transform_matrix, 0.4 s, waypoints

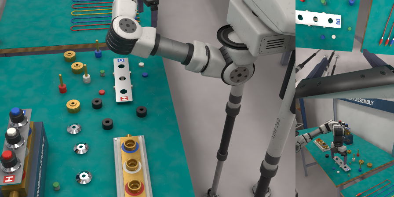R 423 -386 180, -1 1 -100, 18 -98 -1, 110. Base. Camera 747 893 959, -18 -72 -67, -97 25 0
matrix: 0.984 0.178 -0.006 0.423 0.178 -0.984 0.006 -0.386 -0.005 -0.007 -1.000 0.180; gripper: 0.110
base: 0.000 0.000 0.000

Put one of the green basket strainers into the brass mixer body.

matrix: 0.960 0.281 -0.012 0.480 0.281 -0.960 -0.002 -0.407 -0.012 -0.002 -1.000 0.132; gripper: 0.043
